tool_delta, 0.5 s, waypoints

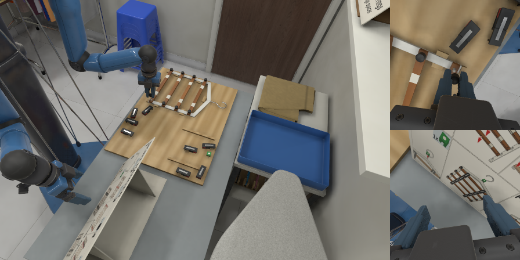R -303 784 356, 40 90 16, 49 -6 -87, 94. L -139 852 874, 0 100 0, -100 0 9, 15. Base. Camera 920, 7 78 62, 100 -8 0

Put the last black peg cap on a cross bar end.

R500500500499499501500 L501498510501501499485 B500500500
